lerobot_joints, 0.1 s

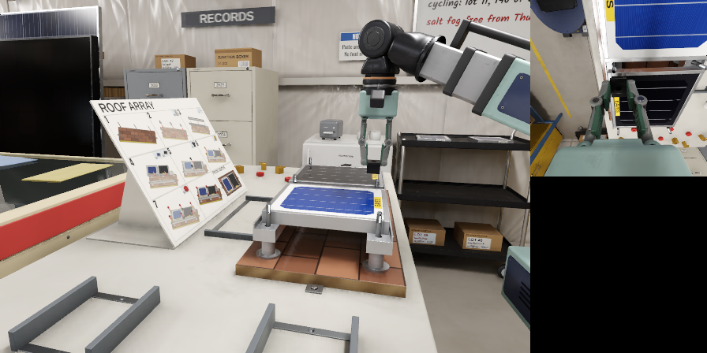R joints -59 113 37 37 0 -113 63, 301 423 1028, 0 0 -100, 6 100 0, 25. Torso joints 557. Base. Camera -477 494 1157, 96 19 -22, 20 -98 0
{"j1.pos": -59.3, "j2.pos": 113.0, "j3.pos": 36.8, "j4.pos": 37.0, "j5.pos": 0.2, "j6.pos": -112.8, "j7.pos": 63.0, "grip.pos": 26, "t1.pos": 557.4, "forward.pos": 0.0, "left.pos": 0.0, "turn_left.pos": 0.0}

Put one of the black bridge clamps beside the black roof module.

{"j1.pos": -58.7, "j2.pos": 113.2, "j3.pos": 34.3, "j4.pos": 34.5, "j5.pos": 0.0, "j6.pos": -113.3, "j7.pos": 62.4, "grip.pos": 17, "t1.pos": 557.4, "forward.pos": 0.0, "left.pos": 0.0, "turn_left.pos": 0.0}
